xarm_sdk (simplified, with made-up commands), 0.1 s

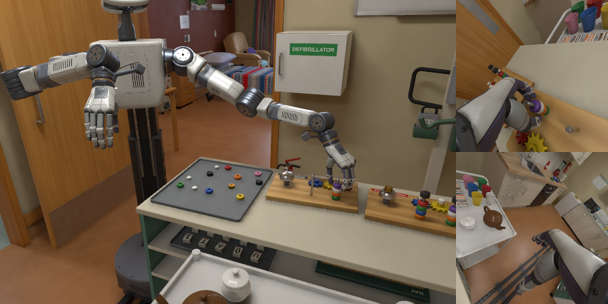R 625 20 328, 0 0 -100, 100 0 0, 96, tips 15 -12 123, 21 106 124, 4 106 125, -13 107 122, -28 104 102. L 560 737 84, 0 0 -100, -88 -48 0, 40, tips 14 -19 124, 24 -75 126, 6 -75 125, -10 -41 62, -22 -39 55. Base. Camera 1531 250 640, -92 10 -39, 11 99 -2
right.set_servo_cartesian([624.8, 20.3, 328.0, 180.0, 0.0, 90.0])
right.set_gripper_position(850)
right.move_thumb(14.9, -12.0, 123.1)
right.move_index(21.1, 105.6, 124.2)
right.move_middle(3.9, 106.3, 125.3)
right.move_ring(-12.5, 106.7, 121.6)
right.move_little(-28.1, 104.4, 102.2)
left.set_servo_cartesian([559.9, 736.8, 84.4, -179.9, -0.1, -61.6])
left.set_gripper_position(357)
left.move_thumb(14.4, -19.3, 124.2)
left.move_index(23.8, -74.8, 125.6)
left.move_middle(6.5, -74.5, 125.2)
left.move_ring(-10.4, -40.9, 61.9)
left.move_little(-21.8, -39.5, 55.4)
base.move(0.0, 0.0, 0.0)

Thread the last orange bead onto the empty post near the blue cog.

right.set_servo_cartesian([624.9, 20.4, 327.9, 180.0, 0.0, 90.0])
left.set_servo_cartesian([560.1, 736.9, 84.5, -179.9, -0.1, -61.6])
left.set_gripper_position(358)
left.move_thumb(14.7, -18.8, 124.3)
left.move_index(23.8, -75.3, 125.3)
left.move_middle(6.4, -74.6, 125.2)
left.move_ring(-10.5, -40.3, 64.2)
left.move_little(-20.9, -39.1, 58.4)
